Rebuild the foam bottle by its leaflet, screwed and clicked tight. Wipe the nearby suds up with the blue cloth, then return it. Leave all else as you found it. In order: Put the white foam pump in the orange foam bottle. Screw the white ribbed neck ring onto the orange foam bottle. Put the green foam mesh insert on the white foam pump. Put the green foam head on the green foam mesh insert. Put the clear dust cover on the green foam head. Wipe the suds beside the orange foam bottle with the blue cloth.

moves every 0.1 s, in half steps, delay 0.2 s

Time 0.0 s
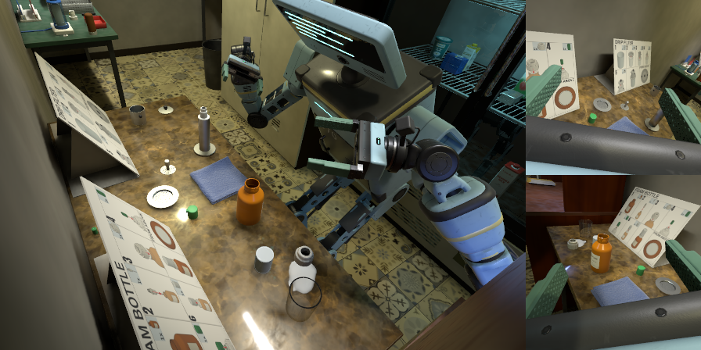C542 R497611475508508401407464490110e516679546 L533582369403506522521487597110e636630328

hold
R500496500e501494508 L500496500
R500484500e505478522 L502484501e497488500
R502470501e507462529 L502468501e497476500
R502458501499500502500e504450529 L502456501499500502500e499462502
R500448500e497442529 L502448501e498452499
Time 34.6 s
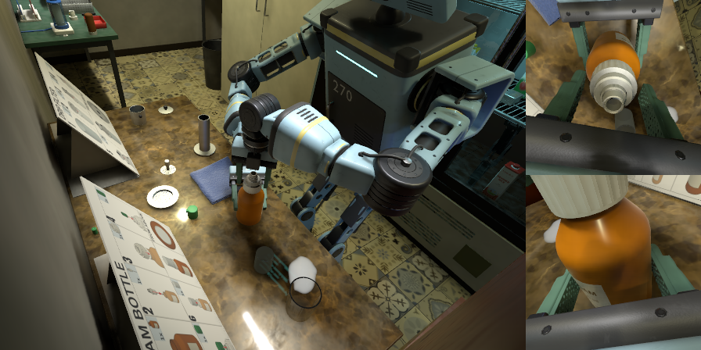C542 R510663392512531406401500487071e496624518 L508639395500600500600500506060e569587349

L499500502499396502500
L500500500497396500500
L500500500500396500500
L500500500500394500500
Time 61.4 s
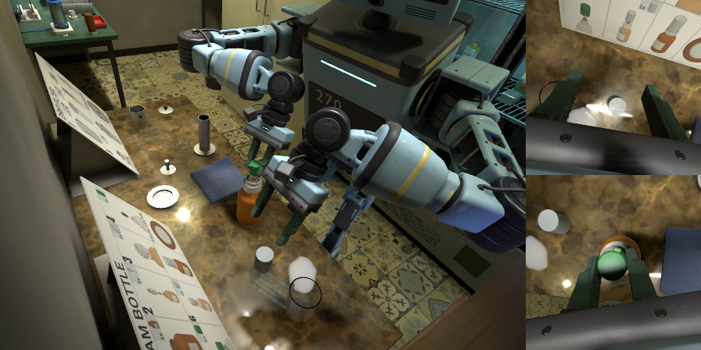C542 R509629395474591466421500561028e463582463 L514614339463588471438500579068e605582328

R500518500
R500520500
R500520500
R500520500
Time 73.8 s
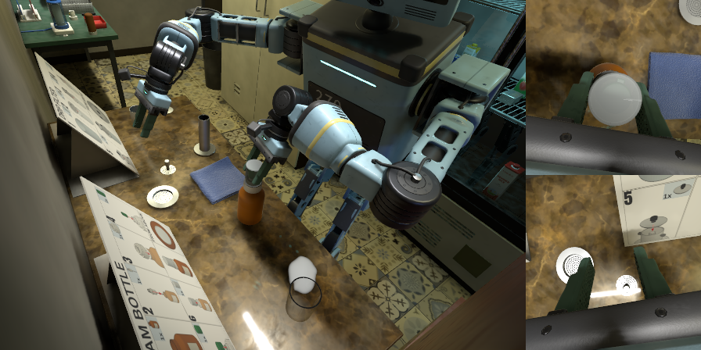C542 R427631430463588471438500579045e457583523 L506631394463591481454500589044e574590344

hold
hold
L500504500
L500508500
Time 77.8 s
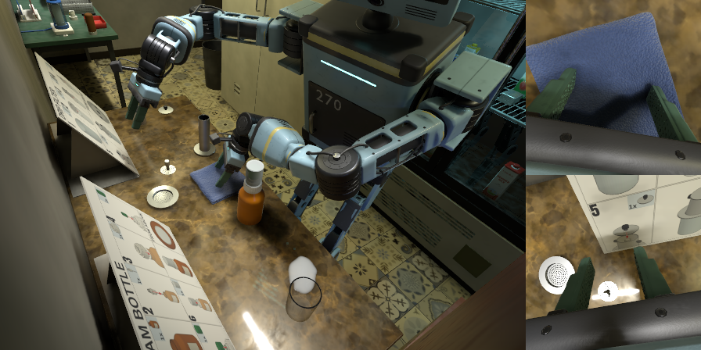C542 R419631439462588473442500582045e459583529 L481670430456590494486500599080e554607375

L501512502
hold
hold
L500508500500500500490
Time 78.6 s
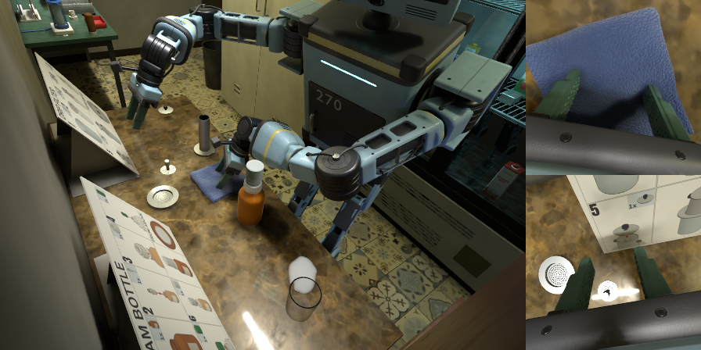C542 R419631439462588473442500582045e459583529 L481671430455589494487500599067e554608376

L501504497501500497490
L501506497500500500490
L499506498500500500490
L500504500499500498490
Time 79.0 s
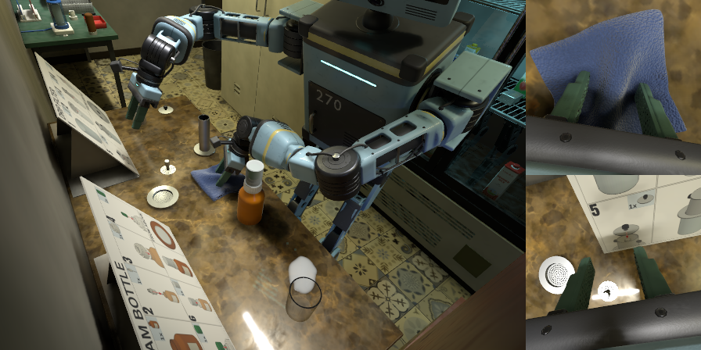C542 R419631439462588473442500582045e459583529 L482671430455589494487500599048e554608375

hold
L502506499
hold
L501506497500498500490
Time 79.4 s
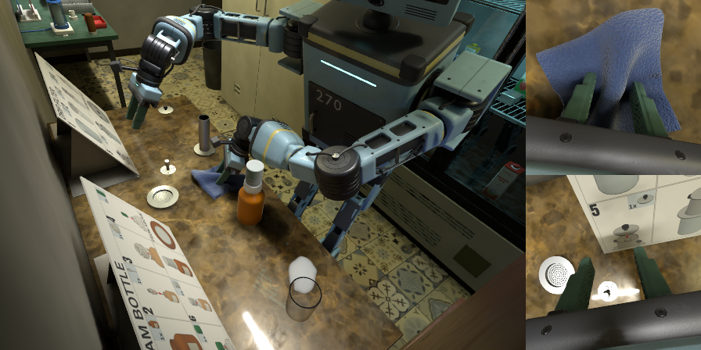C542 R419631439462588473442500582045e459583529 L481671430456589494487500599039e554608376

L501506497500498500490
L502506499499500498490
L500506500501500497490
L499506498502500499490
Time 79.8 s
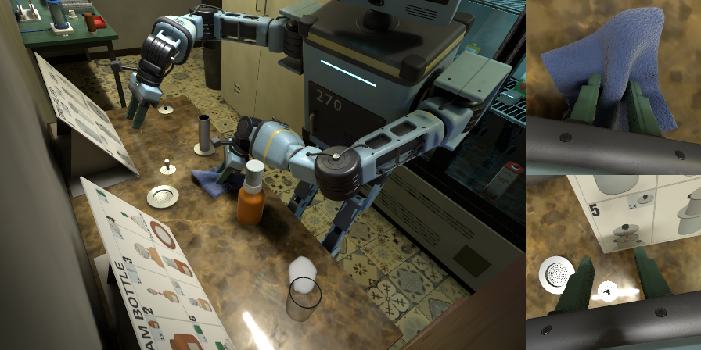C542 R419631439462588473442500582045e459583529 L482671430455589494486500599021e554608376

L501506497500500500490
L502506499499500498493
L502506499499500498493
L502504499500500500494
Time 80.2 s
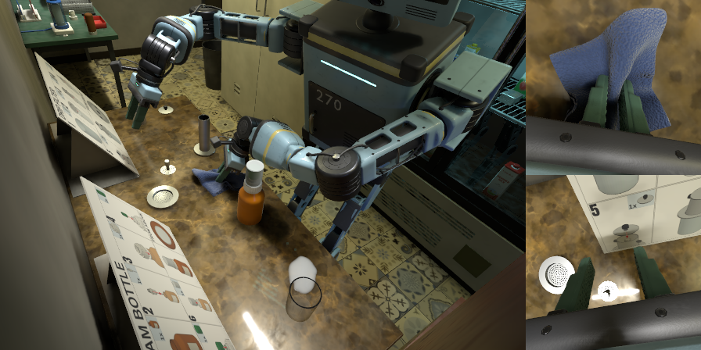C542 R419631439462588473442500582045e459583529 L482671430455589494487500599011e554608376

L501506497500500500494
L499506498499500498495
hold
hold
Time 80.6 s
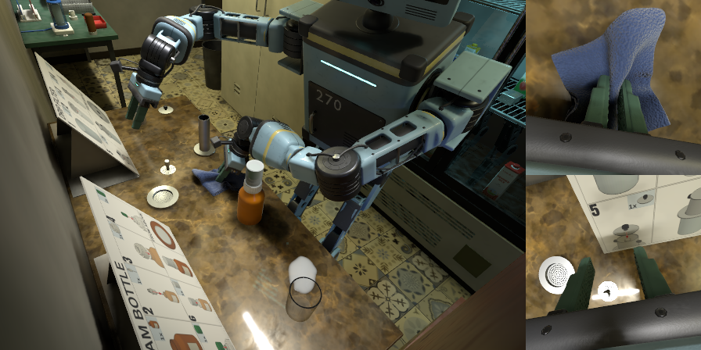C542 R419631439462588473442500582045e459583529 L481671430455589494487500599011e554608376

hold
hold
L502486499
L502462499
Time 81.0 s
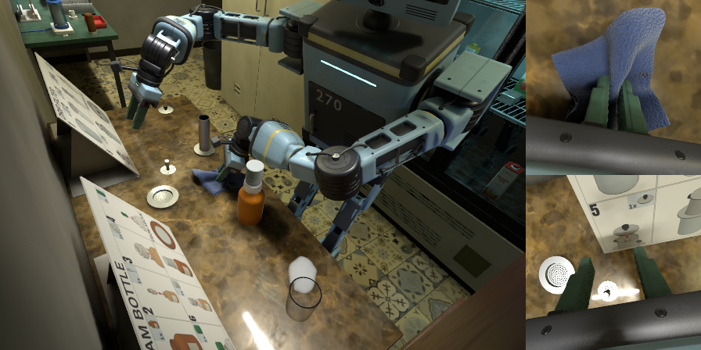C542 R419631439462588473442500582045e459583529 L481671430455589494487500599011e554608376

L501432497
L507412496
L523404491
L541406486502498499500
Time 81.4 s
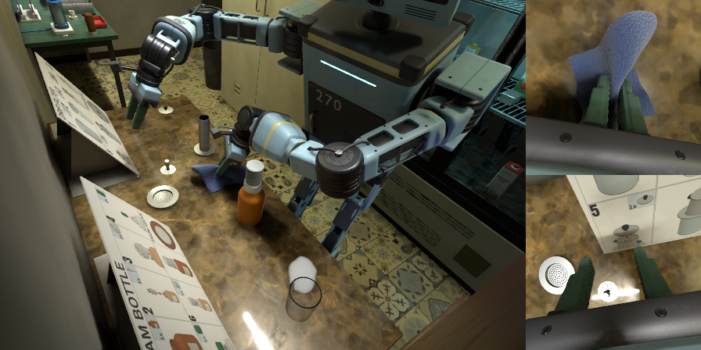C542 R419631439462588473442500582045e459583529 L482658430455589494486500599011e553601372

L556414476502496499500
L566422472
L570426472499498498500e523456453
L570426472499496498500
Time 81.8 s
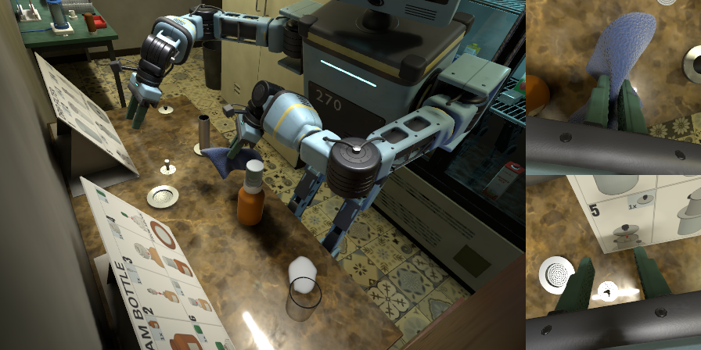C542 R419631439462588473442500582045e459583529 L494638425455589494485499599011e557592362

L570424472499496498500
L571424473501496497500
L571426473
L572426471499496498500e532450466
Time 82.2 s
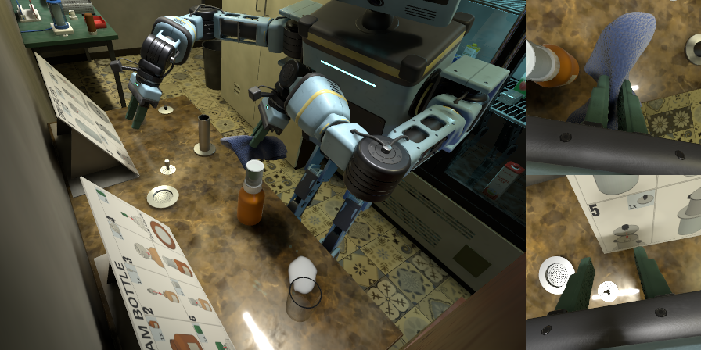C542 R419631439462588473442500582045e459583529 L510621420456589493482500598011e563583353

L572424471e538424467
L570424472499496498500e542424466
L573430465501496497500e557426463
L573440455501496497500e575434457
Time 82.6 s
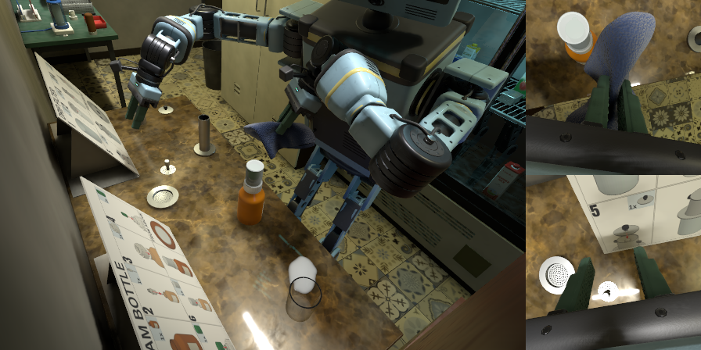C542 R419631439462588473442500582045e459583529 L526605413456589491480500598011e572569345

L568468437501496497500e589470449
L558500422501494497500e597510444
Re500494500 L539536418501494497500
L517560421
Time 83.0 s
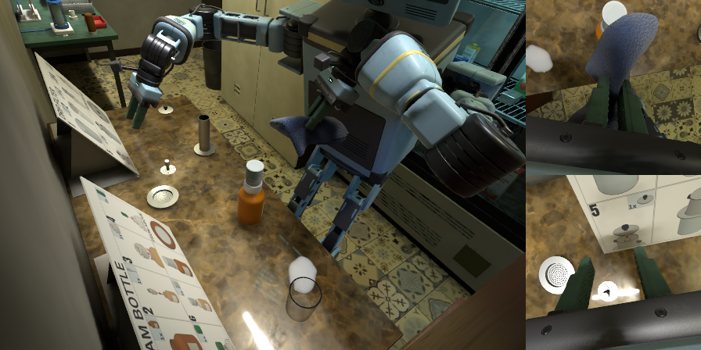C542 R419631439462588473442500582045e459583529 L541598400457590490477500597011e591563335

L503576423499496498500
L499582428500494500500
L500582430
L503580430500496500500
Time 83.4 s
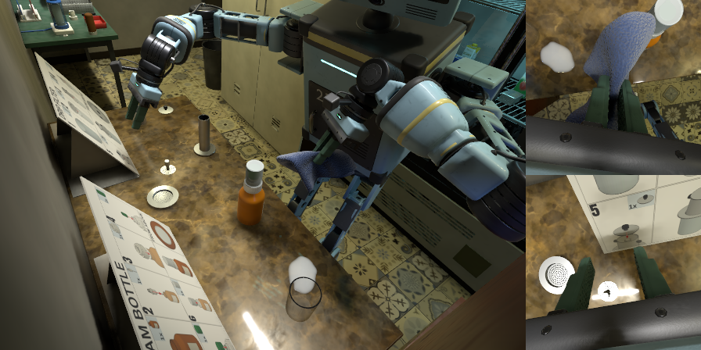C542 R419631439462588473442500582045e459582529 L543613383459590489474500597011e609577327

L502582428
L500582430498496501500
L499582428498496501500
L499580431500496500500
